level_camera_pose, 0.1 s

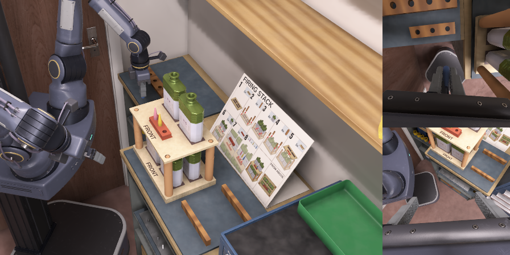R -275 860 847, 21 84 50, 93 0 -38, 110. L -174 1112 1428, 1 100 0, 29 -1 -96, 13. Base. Camera 1300, 1 67 74, 100 -1 0
R431715462521584550593500462110 L457778607501600500529499404013 B500500500

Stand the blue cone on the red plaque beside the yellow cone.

L456768598500600500530500405010
